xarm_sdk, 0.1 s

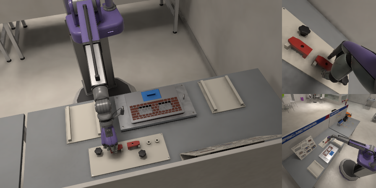R 861 -101 44, 0 0 -100, 99 -14 0, 19, tips 15 21 122, 15 74 123, 6 36 87, -8 31 78, -18 32 71. Base. Camera 1583 -179 1283, -62 20 -76, 36 93 -4
arm.set_servo_cartesian([860.7, -101.3, 44.3, 179.8, -0.1, 82.0])
arm.set_gripper_position(176)
arm.move_thumb(15.0, 20.9, 121.8)
arm.move_index(15.4, 74.3, 123.3)
arm.move_middle(6.0, 36.0, 87.1)
arm.move_ring(-8.4, 31.1, 78.3)
arm.move_little(-18.2, 32.1, 70.6)
base.move(0.0, 0.0, 0.0)

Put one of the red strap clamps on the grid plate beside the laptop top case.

arm.set_servo_cartesian([859.8, -100.6, 39.3, 180.0, -0.1, 81.9])
arm.set_gripper_position(174)
arm.move_thumb(14.5, 21.0, 122.0)
arm.move_index(15.3, 74.2, 123.3)
arm.move_middle(6.8, 36.1, 87.0)
arm.move_ring(-8.5, 30.6, 78.2)
arm.move_little(-17.5, 32.5, 71.0)
base.move(0.2, -0.1, 0.0)
